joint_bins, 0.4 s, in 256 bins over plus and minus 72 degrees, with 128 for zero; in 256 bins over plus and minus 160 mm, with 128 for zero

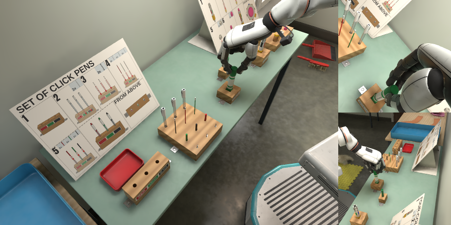R joints -17 -4 121 22 36 -58, 542 236 149, 1 -1 -100, 74 68 0, 15, tips 21 48 176, 33 84 178, 9 85 178, -14 61 79, -31 60 72. Torso joints 423. Camera 55 743 733, 57 -26 -78, -47 -88 -5

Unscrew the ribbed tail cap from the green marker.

136 139 117 138 159 68 0 128 128 128 128 128 128 128 128 128 128 128 128 128 128 128 128
